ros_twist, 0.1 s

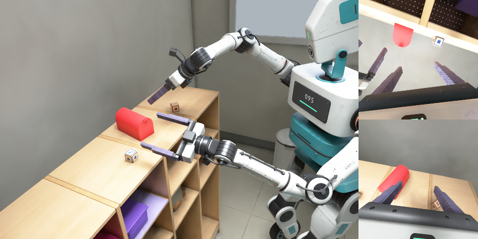R 686 -247 129, 56 -50 -66, -67 -75 0, 110. L 762 -10 115, 74 -67 11, 64 64 -43, 112. Camera 869 799 639, -21 -83 -52, -96 29 -8

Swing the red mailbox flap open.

right_twist: {linear: {x: 0.000, y: 0.000, z: 0.000}, angular: {x: 0.00, y: 0.00, z: 0.00}}
right_gripper: {position: 0.110}
left_twist: {linear: {x: -0.048, y: -0.116, z: -0.051}, angular: {x: 0.67, y: -0.12, z: -0.14}}
left_gripper: {position: 0.112}
